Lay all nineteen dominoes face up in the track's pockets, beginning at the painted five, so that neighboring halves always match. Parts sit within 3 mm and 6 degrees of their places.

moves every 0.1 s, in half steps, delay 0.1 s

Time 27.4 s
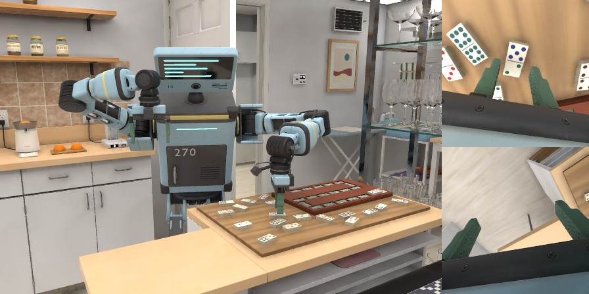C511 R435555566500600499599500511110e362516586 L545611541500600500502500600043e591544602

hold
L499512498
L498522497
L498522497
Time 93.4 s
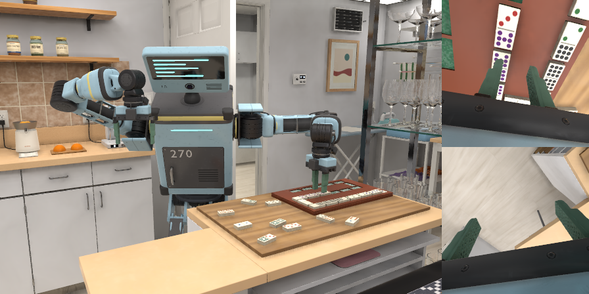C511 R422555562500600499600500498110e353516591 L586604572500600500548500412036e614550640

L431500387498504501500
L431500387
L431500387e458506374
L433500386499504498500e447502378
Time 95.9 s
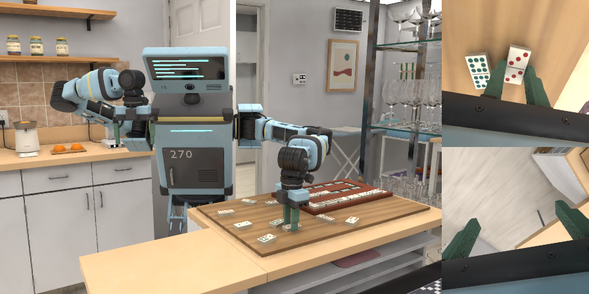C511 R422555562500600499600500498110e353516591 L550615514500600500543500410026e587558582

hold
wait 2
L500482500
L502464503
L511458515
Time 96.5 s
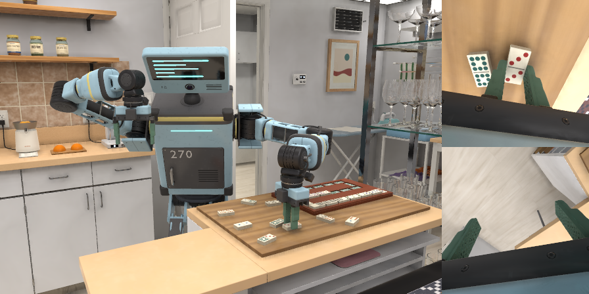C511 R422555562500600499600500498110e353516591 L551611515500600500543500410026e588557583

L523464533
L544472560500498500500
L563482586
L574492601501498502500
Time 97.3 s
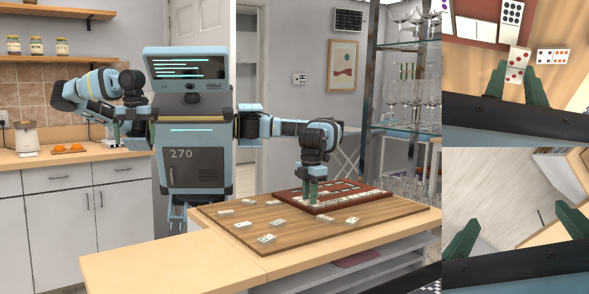C511 R422555562500600499600500498110e352515591 L578605553500600499546499411026e610552619

L577504606
L577500606501498502500e515488627
L577502606e504494629
L574502605500498500500
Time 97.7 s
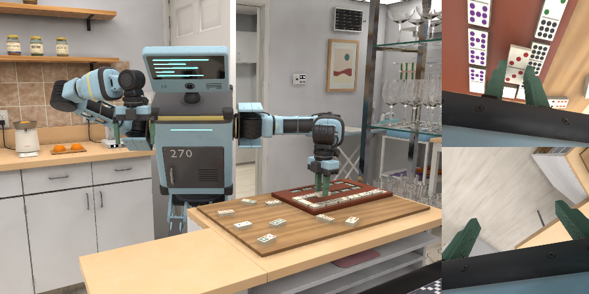C511 R422555562500600500600500498110e352516591 L593605573500600499547500412026e614550647

L572504602500498500500
L565510590502498499500
L551512570
L533512546
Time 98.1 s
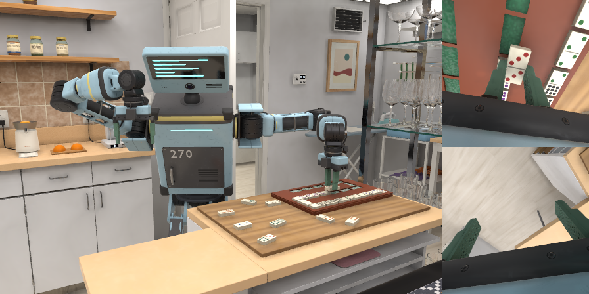C511 R422555562500600499600500498110e352516591 L606606592500600499548499412026e609547669

L518510524500498500500
L508506509
hold
hold
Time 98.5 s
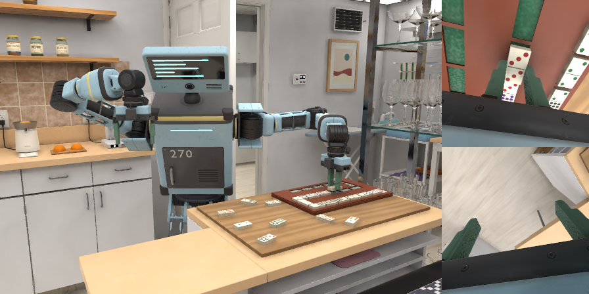C511 R422555562500600499600500498110e352516591 L609608595500600499549499413026e608546673

hold
L500508500e501508497
L500514500
L502514499
L500512500
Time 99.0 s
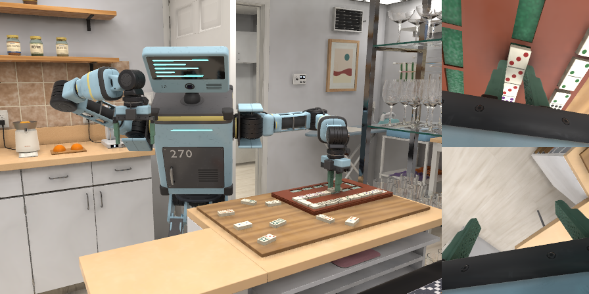C511 R422555562500600499600500498110e353516591 L609610595500600499549499413026e608547673

L500508500
L500506500500500500510
hold
hold
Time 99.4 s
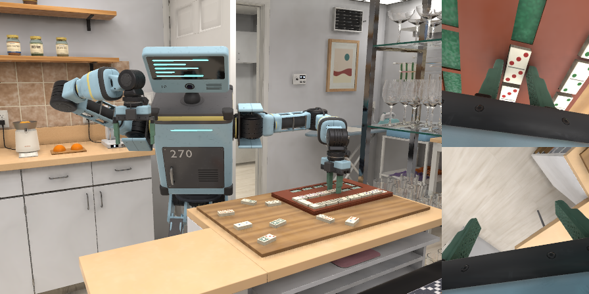C511 R422555562500600499600500498110e353516591 L609612595500600499549499413036e608547672

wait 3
L500488500
L499474498500500500507
L489470488
L476476470502498499500
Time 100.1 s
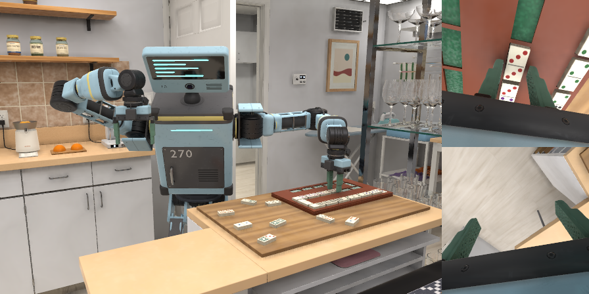C511 R422555562500600499600500498110e353516591 L609608595500600499549499413043e609547672

L454484439502496499500
L434490413500494500500
L423494401500494500500
L421498398500492500500
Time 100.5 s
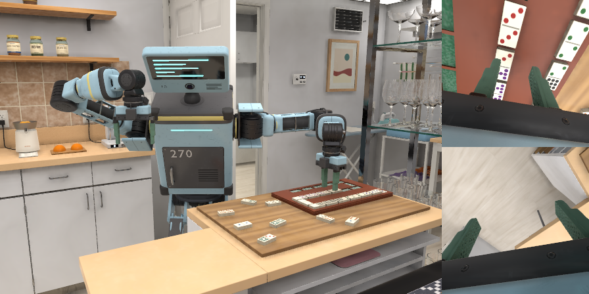C511 R422555562500600499600500498110e353516591 L597605580500600500552500414043e613548653

L418500397500492500500
L420500396500494500500
L419498394500494500500
L418498397498494501500e468512375
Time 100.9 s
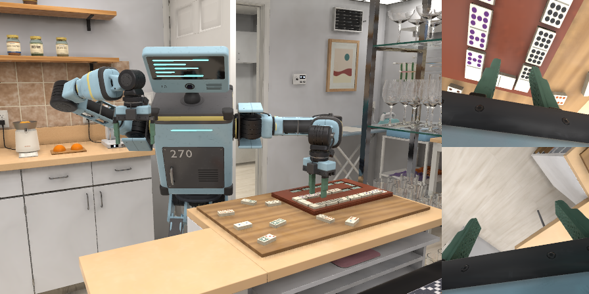C511 R422555562500600499600500498110e353516591 L580605558500600500556500417043e611553624

L418500397498494501500e458504379
L420500396497494499500e447504383
L420500396499494498500e437506386
L419498394498492501500e426504390
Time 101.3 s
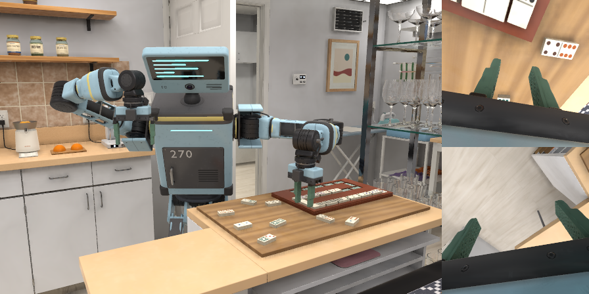C511 R422555562500600499600500498110e353515591 L562604535500600500560500420043e600554598

L418502397500492500500e419504399
L420498396498494501500e410498406
L421504398498494501500e399500412
L421510398497494499500e390500420
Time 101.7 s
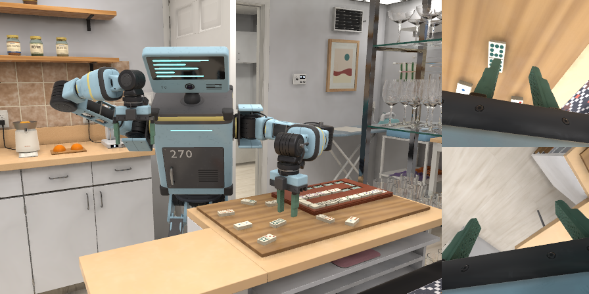C511 R422555562500600499600500498110e353515591 L544605512499600501564501423043e580554576

L434520413499494498500
L449522430
L467520454498498501500
L483516475
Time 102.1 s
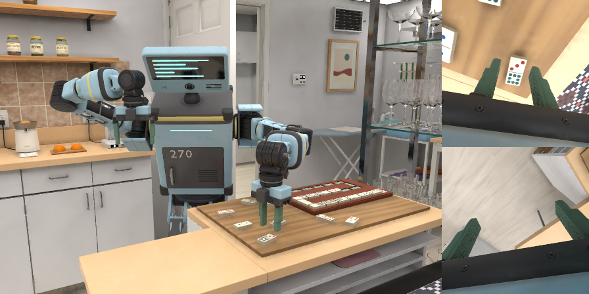C511 R422555562500600499600500498110e353516591 L530609495500600501567501426043e560555565

L496512489
hold
hold
hold
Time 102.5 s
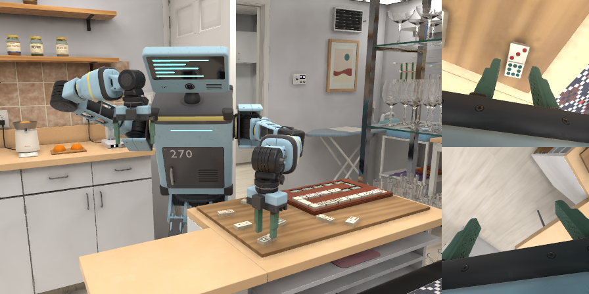C511 R422555562500600499600500498110e353516591 L529611493500600501567501426043e558556565

L500514500
L500524500
L500522500
L500514500
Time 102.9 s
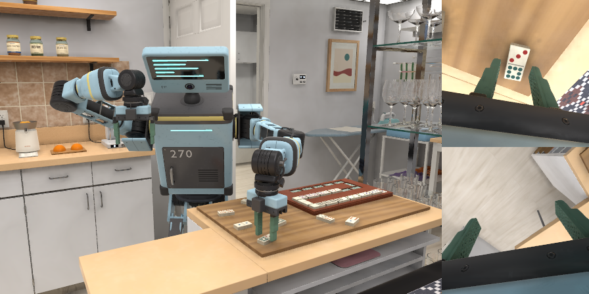C511 R422555562500600499600500498110e353516591 L529614493500600500567501426043e558558565

hold
hold
hold
L500500500500500500472
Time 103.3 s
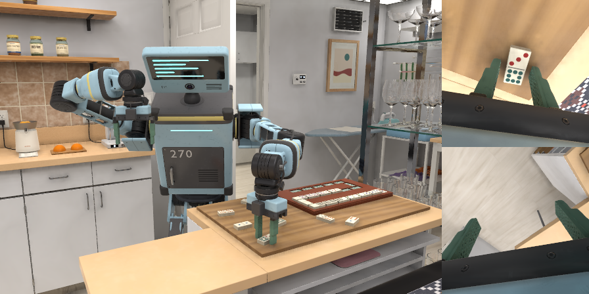C511 R422555562500600499600500498110e353516591 L529615493500600500567500426043e558558565

hold
hold
hold
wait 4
L500482500
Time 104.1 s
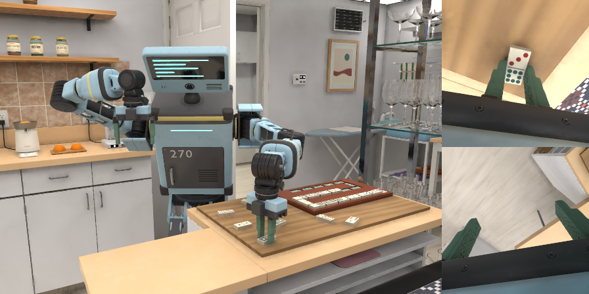C511 R422555562500600499600500498110e353516591 L529615493500600500567500426026e558558565

L503464501500498500500
L512456514500490500500
L525462532500478500500
L551474556500456500500e585488539
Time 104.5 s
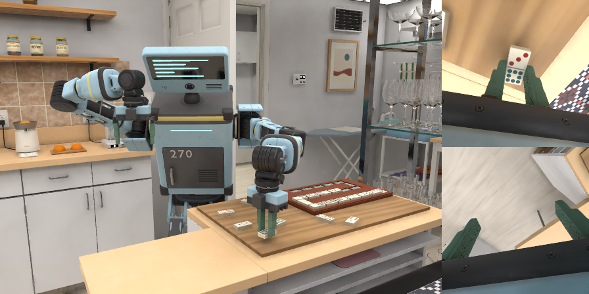C511 R422555562500600499600500498110e352516591 L530608495500600500571500430026e563555567

L572484581500438500500e610492559
L583492598500428500500
L587498605501422502500
L586500603501422502500
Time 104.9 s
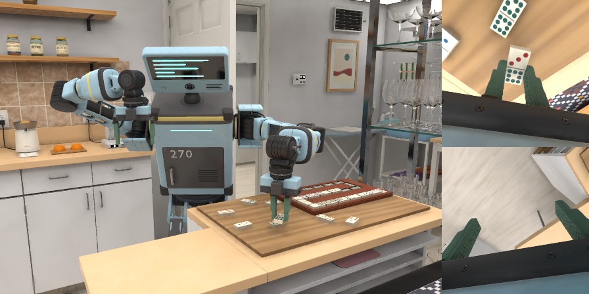C511 R422555562500600499600500498110e353516591 L546605513500600499595499469026e587555582

L588502602503422501500
L585502601503424501500
L585502601503422501500e567490609
L586500603501422502500e558484614
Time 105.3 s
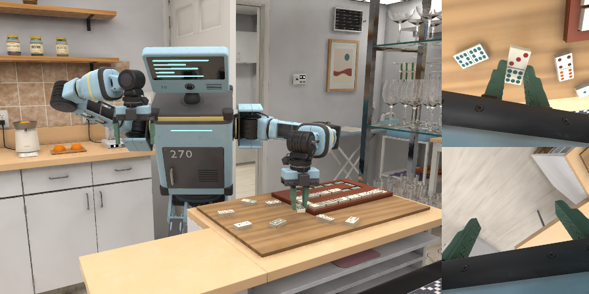C511 R422555562500600499600500498110e352516591 L564605535500600499596500526026e604554605

L586500603501422502500e549486622
L586502603501422502500
L586500598500424500500
L584502599502424499500
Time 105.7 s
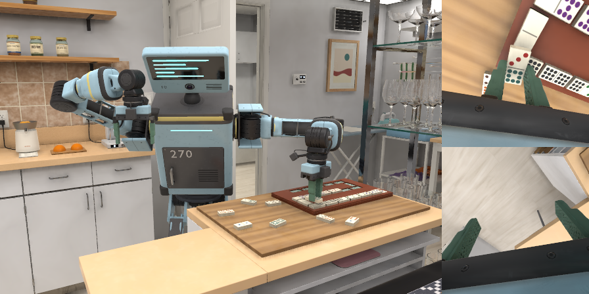C511 R422555562500600499600500498110e352516591 L583605557500600499566501575026e613551632

L585500601503422501500
L585500601501424502500
L587502600500424500500e486486614
L584504599500424500500e479490604
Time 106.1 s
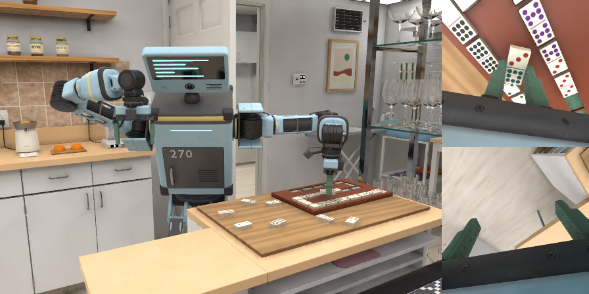C511 R422555562500600499600500498110e352516591 L602605579500600500514501599026e612548658

L582506596500426500500e474490595
L571508584500436500500e474488575
L556510567500448500500e478492554
L536510544502466499500e487498533
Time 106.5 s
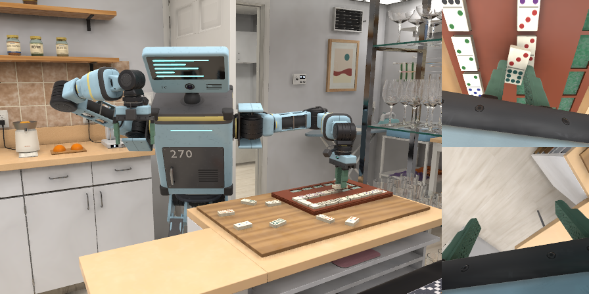C511 R422555562500600499600500498110e353516591 L618606598500600499462501593026e607546676

L522508522502484499500
L508506507500494500500
L501504502
hold
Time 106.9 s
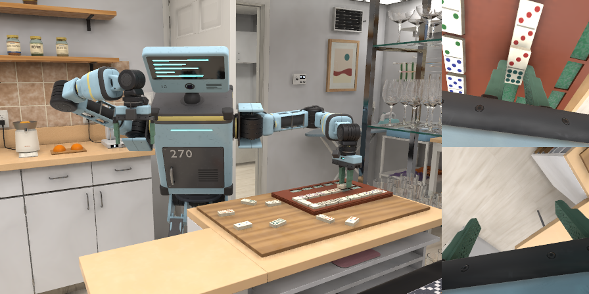C511 R422555562500600499600500498110e352516591 L622608602500600499451500587026e606546678

L500500500
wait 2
L507502505
L515504510
L511508507
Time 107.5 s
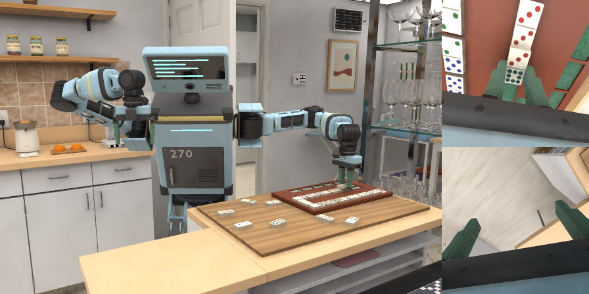C511 R422555562500600499600500498110e353516591 L623608603500600499452500588026e606546679

L504510502
L500512500
L500510500
L500508500
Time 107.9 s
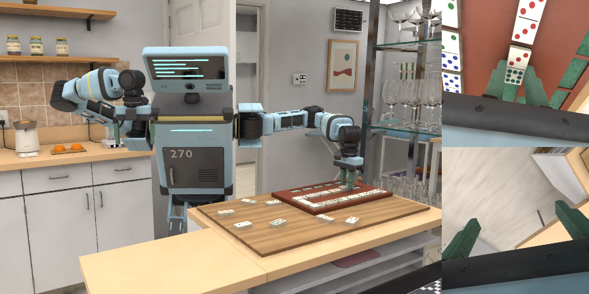C511 R422555562500600499600500498110e353516591 L624611604500600499452500587026e606546678

L500506500500500500510
L500504500
hold
hold
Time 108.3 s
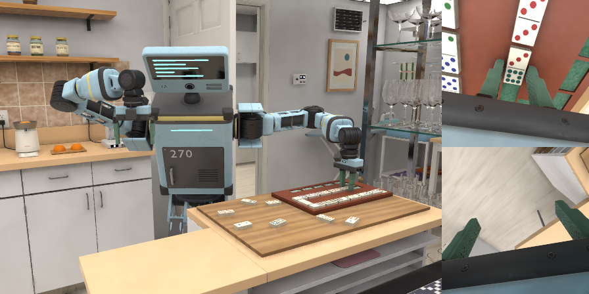C511 R422555562500600499600500498110e353516591 L625612604500600499452500587036e606545678

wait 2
L500488500
L499474498500502500507
L490472490500510500500
L475478477500524500500
